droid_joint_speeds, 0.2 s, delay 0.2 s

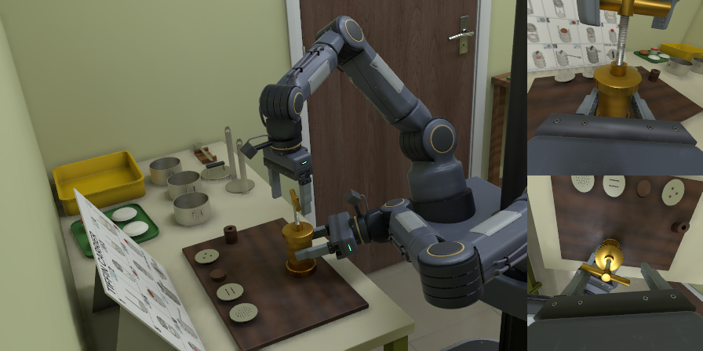R joints -1 33 31 82 -34 82 26, 489 -111 186, 0 0 -100, 21 -98 0, 93. L joints 13 84 56 123 6 -82 101, 483 -96 74, 88 -41 -24, -42 -91 0, 57. Torso joints 456. Base. Camera 932 917 786, -32 -84 -43, -91 40 -10

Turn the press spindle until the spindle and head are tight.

[0.41, -0.22, 0.03, 0.15, 0.03, -0.08, -0.34, 0.15, 0.00, 0.01, -0.01, 0.01, -0.01, -0.02, 0.01, 0.59, 0.004, 0.000, 0.000, 0.00]
